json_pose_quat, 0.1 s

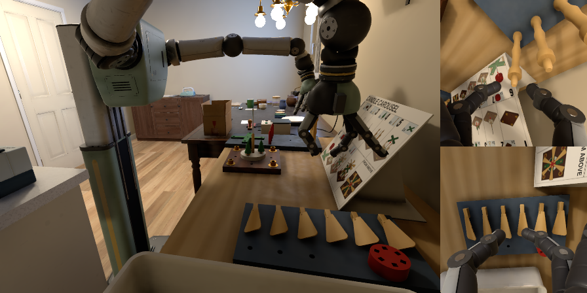R 595 -410 203, 3 15 -99, 98 -20 0, 21, tips 0 -20 145, 23 100 132, 0 19 147, -23 99 132. L 782 129 185, 18 -36 -91, 87 49 -3, 34, tips 0 27 145, 23 -103 129, 0 -25 147, -23 -103 129. Base. Camera 389 -868 371, -4 95 -32, 100 3 -5
{"right": {"position": [0.595, -0.410, 0.203], "rotation": [0.049, -0.771, -0.632, -0.057], "gripper": 0.021, "thumb": [0.000, -0.020, 0.145], "index": [0.023, 0.100, 0.132], "middle": [0.000, 0.019, 0.147], "ring": [-0.023, 0.099, 0.132]}, "left": {"position": [0.782, 0.129, 0.185], "rotation": [0.171, 0.490, 0.847, -0.116], "gripper": 0.034, "thumb": [0.000, 0.027, 0.145], "index": [0.023, -0.103, 0.129], "middle": [0.000, -0.025, 0.147], "ring": [-0.023, -0.103, 0.129]}, "base": [0.000, 0.000, 0.000]}

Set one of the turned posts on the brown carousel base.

{"right": {"position": [0.596, -0.410, 0.203], "thumb": [0.000, -0.021, 0.145], "index": [0.023, 0.103, 0.129], "middle": [0.000, 0.018, 0.147], "ring": [-0.023, 0.103, 0.129]}, "left": {"position": [0.781, 0.129, 0.166], "rotation": [0.174, 0.490, 0.846, -0.119], "gripper": 0.035, "thumb": [0.000, 0.028, 0.145], "middle": [0.000, -0.025, 0.146]}}
